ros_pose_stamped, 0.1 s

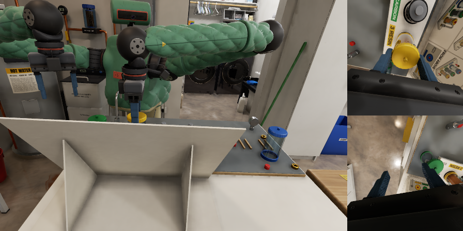R 681 54 1109, 1 0 -100, -71 71 0, 74. L 663 302 1062, 0 0 -100, 95 32 1, 56. Base. Camera 1135 522 1314, -88 -19 -43, -24 97 6
right_pose: {position: {x: 0.6810, y: 0.0543, z: 1.1093}, orientation: {x: -0.382, y: 0.924, z: 0.000, w: 0.003}}
right_gripper: {position: 0.0740}
left_pose: {position: {x: 0.6627, y: 0.3025, z: 1.0619}, orientation: {x: 0.584, y: 0.812, z: 0.003, w: 0.001}}
left_gripper: {position: 0.0562}
base: {forward: 0.0000, left: 0.0000, turn_left: 0.000}

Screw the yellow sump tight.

right_pose: {position: {x: 0.6812, y: 0.0546, z: 1.1092}, orientation: {x: -0.382, y: 0.924, z: 0.000, w: 0.003}}
left_pose: {position: {x: 0.6617, y: 0.3029, z: 1.0612}, orientation: {x: 0.763, y: 0.646, z: 0.002, w: 0.001}}
left_gripper: {position: 0.0463}
